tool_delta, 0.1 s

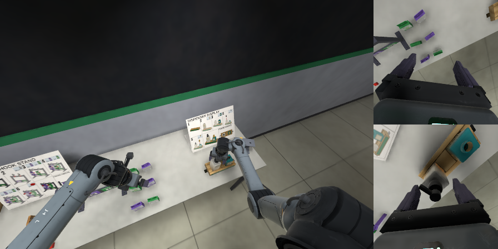R 208 877 389, 0 100 0, 96 0 -29, 82. L -243 682 196, 7 98 17, 96 -2 -28, 94. Base. Camera 1028, 0 78 63, 100 0 0

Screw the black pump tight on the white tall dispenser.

R500500500500500446460 L500500500 B500500500
